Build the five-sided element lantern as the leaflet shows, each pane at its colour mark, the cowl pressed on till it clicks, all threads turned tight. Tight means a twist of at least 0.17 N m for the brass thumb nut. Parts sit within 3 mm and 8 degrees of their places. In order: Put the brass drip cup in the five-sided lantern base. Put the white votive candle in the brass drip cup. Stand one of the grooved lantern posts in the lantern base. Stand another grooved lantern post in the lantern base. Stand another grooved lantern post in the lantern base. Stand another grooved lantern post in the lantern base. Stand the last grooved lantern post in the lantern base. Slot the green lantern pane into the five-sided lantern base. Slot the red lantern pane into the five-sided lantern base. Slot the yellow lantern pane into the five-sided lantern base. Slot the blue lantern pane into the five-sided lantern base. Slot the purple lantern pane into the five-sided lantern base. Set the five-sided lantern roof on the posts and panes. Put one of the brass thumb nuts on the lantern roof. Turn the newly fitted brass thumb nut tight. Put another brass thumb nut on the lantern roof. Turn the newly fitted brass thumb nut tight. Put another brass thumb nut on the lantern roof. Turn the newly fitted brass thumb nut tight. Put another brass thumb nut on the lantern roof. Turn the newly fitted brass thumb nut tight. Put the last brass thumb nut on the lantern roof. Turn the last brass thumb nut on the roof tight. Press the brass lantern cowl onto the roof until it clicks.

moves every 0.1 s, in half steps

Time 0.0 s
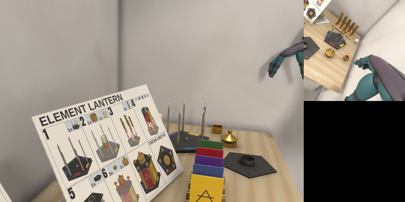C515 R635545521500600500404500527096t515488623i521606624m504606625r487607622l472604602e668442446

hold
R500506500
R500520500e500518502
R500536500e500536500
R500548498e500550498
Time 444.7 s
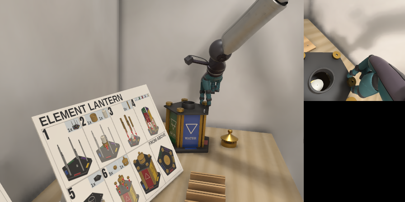C515 R555572516500600500502500600004t503530624i528554627m507545571r490542564l479541557e600460439

Rt509505499i495493497
Rt510506499i494494497
Rt512506499i494494497
Ri494494497
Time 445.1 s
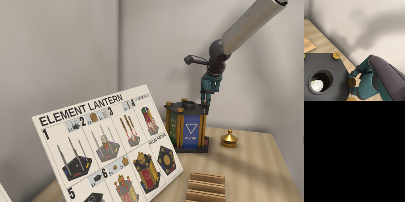C515 R555572516499600500502500600009t505526624i523555627m507545571r490542564l479541557e600460440

Rt512509498i495493497
Rt511511498i496493497
Rt506501500i496503500
Rt504499499i498505499
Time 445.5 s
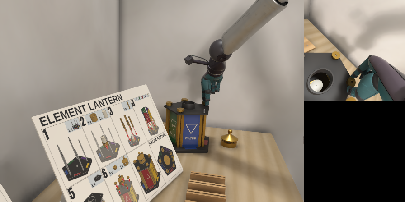C515 R555572516500600500502500600014t513523625i516559627m507545571r490542564l479541557e600460440

Rt502497499i499506499
Rt499497499i502504499
Rt493499500i507501500
Rt487503500i512497500
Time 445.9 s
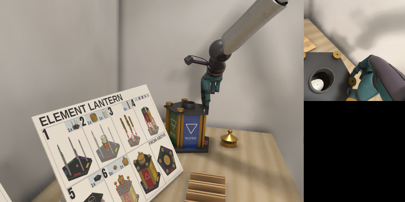C515 R555572516500600500502500600018t510520624i521563627m507545571r490542564l479541557e600460439

Rt486507500i513493500
Rt492508500i508493500
Rt500509500i501492499
Rt506510500i495490498
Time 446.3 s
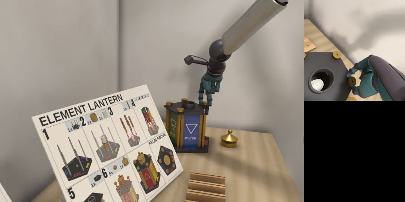C515 R555572516500600500502500600004t501530624i530554626m507545571r490542564l479541557e600460439

Rt508510499i493489497
Rt508505500i494493498
Rt508505500
Rt509505499i495493497
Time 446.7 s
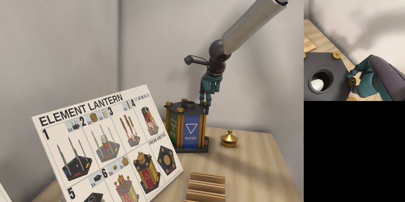C515 R555572516500600500502500600005t503529625i527554627m507545571r490542564l479541557e600460439

Rt510505499i495493497
Rt511506498i494493496
Rt511507498i494493496
Rt510508498i494492497
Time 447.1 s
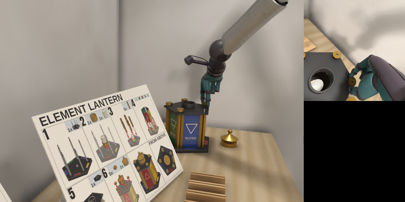C515 R555572516500600500502500600011t510526624i521558627m507545571r490542564l479541557e600460439

Rt509509498i495491497
hold
Rt503498500i498501500
Rt501495500i500504500
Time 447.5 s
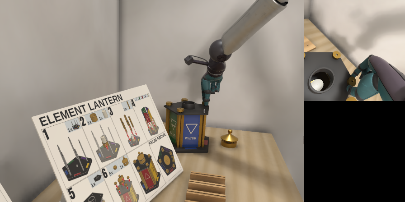C515 R555572516500600500502500600014t515523625i515561627m507545571r490542564l479541557e600460439

Rt500496500
Rt495498500i505502500
Rt489501500i510499500
Rt486505500i513495500
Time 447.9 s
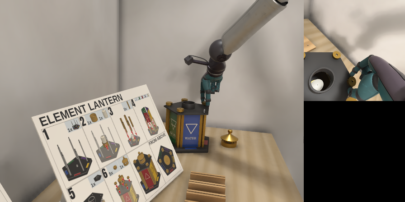C515 R555572516500600500502500600018t510521625i521563627m507545571r490542564l479541557e600460439

Rt488507500i510494500
Rt496508499i504492499
Rt504510499i497490498
Rt508511499i493489497
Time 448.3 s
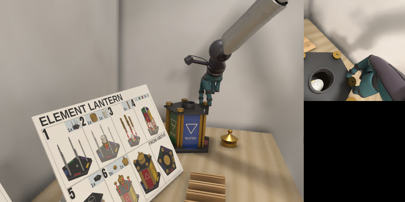C515 R555572516500600500502500600003t501531624i529553626m507545571r490542564l479541557e600460439

Rt509506500
Ri495493498
Rt509505500
Rt509505499i494493497
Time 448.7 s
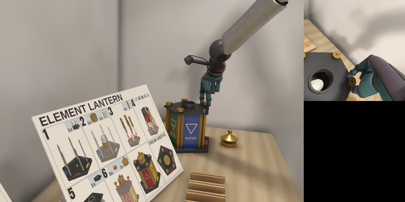C515 R555572516500600500502500600005t504530625i527554627m507545571r490542564l479541557e600460439

Rt510505498
Rt511506498i494493496
R502500498t510507498i494492496
Rt510509498
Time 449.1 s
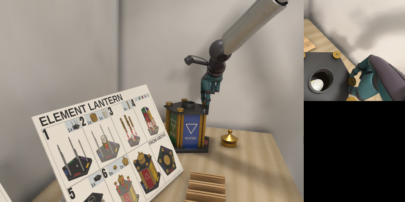C515 R555572516500600500502500600011t511526624i519559627m507545571r490542564l479541557e600460439

Ri496491497
Rt503499500i497500500
Rt502496500i499503500
Rt501495500i500504500
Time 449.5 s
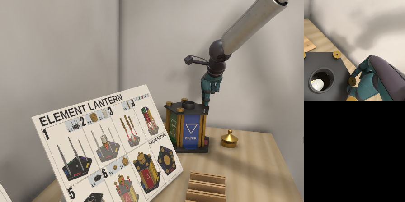C515 R555572516500600500502500600015t515523624i516562627m507545571r490542564l479541557e600460439

Rt498496500i503503500
Rt492500500i508500500
Rt487504500i513496500
Rt486507500i512493500
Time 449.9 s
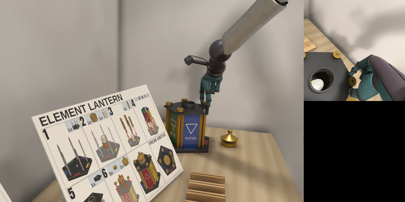C515 R555572516500600500502500600017t507522625i524562627m507545571r490542564l479541557e600460439

Rt492508500i506493500
Rt501509500i499491499
Rt507510499i494489497
Rt509509499i494489497
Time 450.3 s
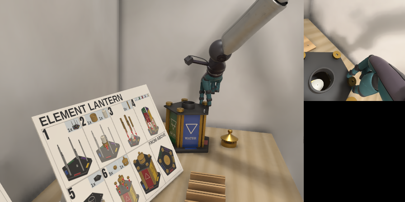C515 R555572516500600500502500600003t501531624i529553627m507545571r490542564l479541557e600460439

Rt509505500i495493498
Rt509505500
Rt509505499i494493497
Rt510505499i494493497
